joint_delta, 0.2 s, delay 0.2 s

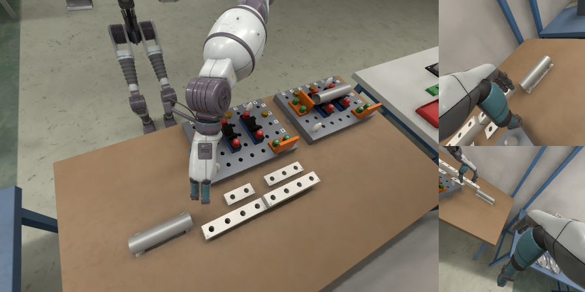R joints 90 89 -26 131 -95 87 -139, 542 -404 315, 0 0 -100, 100 0 0, 119, tips 21 -14 152, 30 130 154, 6 130 155. L joints 137 24 -113 74 85 -45 38, 963 34 124, 1 -1 -100, -95 32 -1, 76, tips 21 -11 154, 33 -104 155, 9 -109 154. Torso joints 352. Base. Camera 1169 -41 674, -45 27 -85, 38 92 9

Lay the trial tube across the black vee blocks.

R500502500499502497499500t500500500i500500500m500500500 L471353487341474448633490t500496500i500504500m500508500 B500500500
